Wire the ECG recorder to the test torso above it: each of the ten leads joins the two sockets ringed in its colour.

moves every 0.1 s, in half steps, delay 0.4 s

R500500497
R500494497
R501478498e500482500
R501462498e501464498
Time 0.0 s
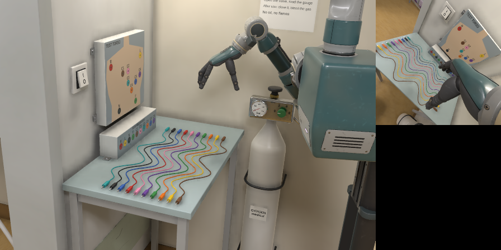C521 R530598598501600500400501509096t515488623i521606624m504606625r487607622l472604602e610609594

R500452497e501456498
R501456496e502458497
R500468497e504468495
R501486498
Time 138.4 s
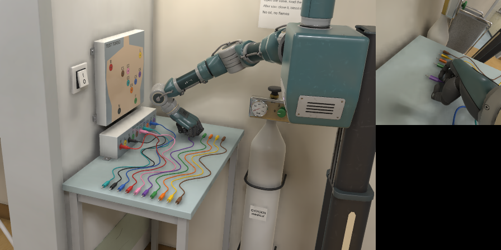C521 R512665653512594532594500465012t518528606i518566607m506543574r490540566l479539560e546578624

R506498509
R504500504
R503504500
R503506497
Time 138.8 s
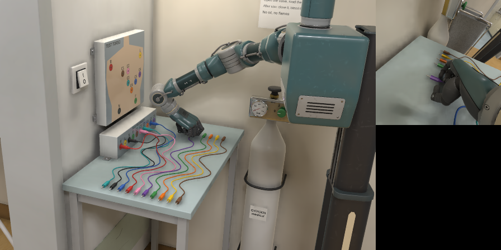C521 R512665654513594533594499465014t517526606i517568608m506543574r490540566l479540560e546578624

R503504497
R503504497
R503506497t500502500i500498500
R501498499t500504501i500495500
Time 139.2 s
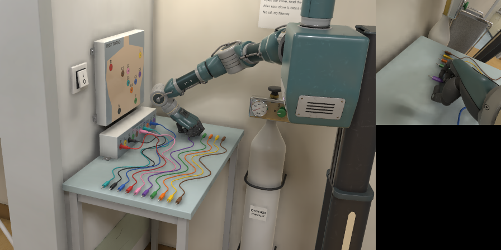C521 R513665655513594533594499465014t517526606i517568608m506543574r490540566l479540560e546578624

hold
Rt500503500i501495500
Rt500502500i500495500
Rt500502500i501495500
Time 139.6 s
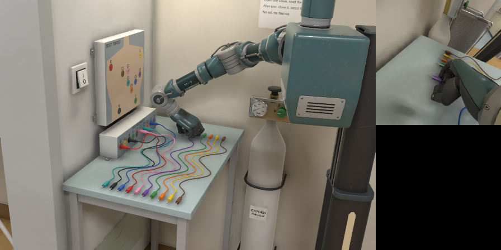C521 R513666655513594533594500465013t517527606i517567607m506543574r490540566l479540560e545579624

R503498497t500502500i501495500
Rt500503500i501495500
Rt500504500i500495500
Rt500502499i500498498
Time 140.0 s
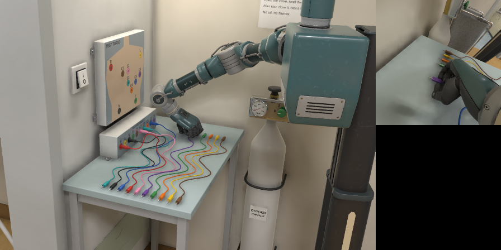C521 R512666655513594533594500465005t518531606i518560608m506543574r490540566l479540560e545579624

Rt501507496i501493495m500500498r500500498l500500498
Rt502513493i503488492m500500497r500500497
Rt502514493i503487492m500500497l501500497
Rt502515492i503486492m500500497r500500497
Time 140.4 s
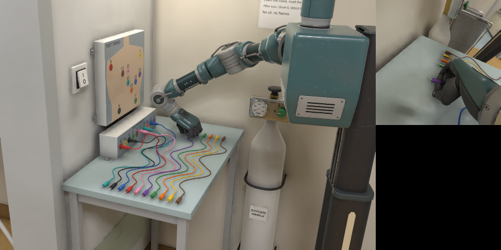C521 R513666655513594533594499465001t517533607i518556609m506543574r490540566l479540560e545579624

Rt501513494i503488494m500500497r500500497l501501498
R503492497t500508496i501492496m500500497r500500497l500500498
R503486497t500506497i501493497m500500497r500500497l500500498
R501474499500494503500m500500497l500500498
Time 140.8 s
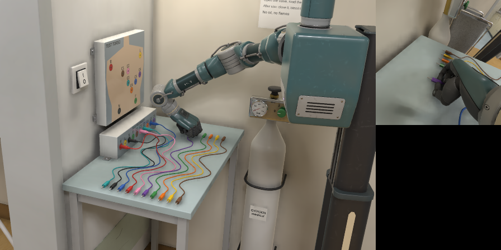C521 R513666655513594533594499465000t518535606i519555607m507543571r490540563l479540557e545579624

R500462497499486504500m500500497r500501497l500501498
R499454499500476506500
R496454499499470507500m500501498l500501498
R493458499498466510500m500501498r499501498
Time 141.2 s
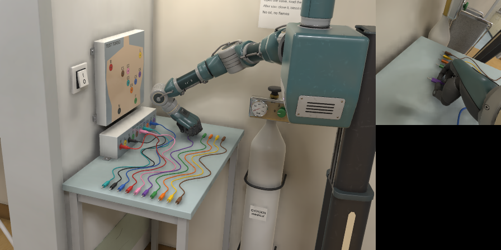C521 R513664655513594533594500465000t518534606i519555608m507543567r490540560l479540554e546578624

R492464500498464510500
R489472500498464510500
R487478501496462510500
R487482501496462510500
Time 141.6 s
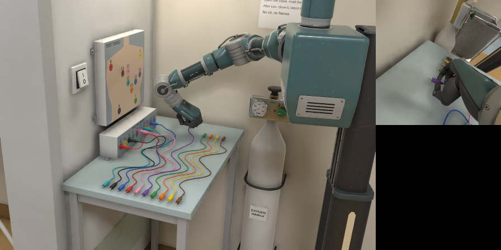C521 R511656655502594533598504482000t518534606i519555608m507544564r491541557l478541552e552572629

R487484501498462510500
R487486501498464510500
R486490500497462511500
R484492501497462511500
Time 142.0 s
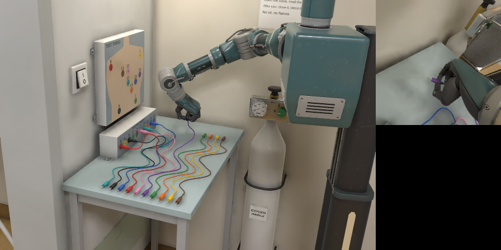C521 R508650655487595529599511509000t518534606i519555608m507544563r490542556l478541551e559567632

R484494501498462510500
R484498501498462510500
R483500503497462511500
R483504503497462511500
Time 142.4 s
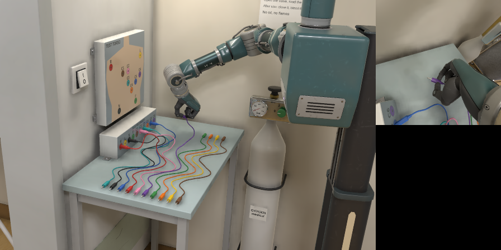C521 R504648656473594522592518535000t518534606i519555608m507544563r490542556l478541551e565564634

R482506504497464511500
R480510503498464510500
R477512505498464510500
R477518505498466510500
